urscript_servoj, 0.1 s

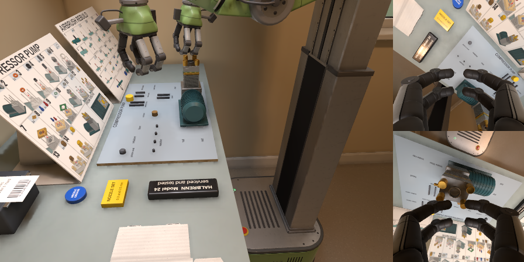R joints -31 -41 72 81 133 128 55, 386 -23 1017, 17 7 -98, -34 94 1, 21, tips 19 -18 130, 18 18 130, -18 19 131, -18 -19 130. L joints 6 -14 70 59 114 155 -121, 491 238 1054, 0 0 -100, 65 -76 0, 15, tips 19 15 131, 18 -16 131, -18 -15 130, -18 15 130. Torso joints 848. Base. Camera 389 846 1278, -4 -83 -55, -100 5 0
servoj([-0.5362, -0.7092, 1.2604, 1.4126, 2.3242, 2.2281, 0.9602]) # right
rq_move(213) # right
set_thumb([0.019, -0.018, 0.130]) # right
set_index([0.018, 0.018, 0.130]) # right
set_middle([-0.018, 0.019, 0.131]) # right
set_ring([-0.018, -0.019, 0.130]) # right
servoj([0.0983, -0.2412, 1.2229, 1.0353, 1.9851, 2.7072, -2.1199]) # left
rq_move(225) # left
set_thumb([0.019, 0.015, 0.131]) # left
set_index([0.018, -0.016, 0.131]) # left
set_middle([-0.018, -0.015, 0.130]) # left
set_ring([-0.018, 0.015, 0.130]) # left
set_torso([0.848])
set_base([0.000, 0.000, 0.0000])

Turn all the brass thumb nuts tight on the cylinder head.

servoj([-0.5047, -0.6942, 1.2518, 1.3974, 2.4882, 2.1255, 0.5868]) # right
set_thumb([0.019, -0.019, 0.130]) # right
set_middle([-0.018, 0.018, 0.131]) # right
set_ring([-0.018, -0.018, 0.130]) # right
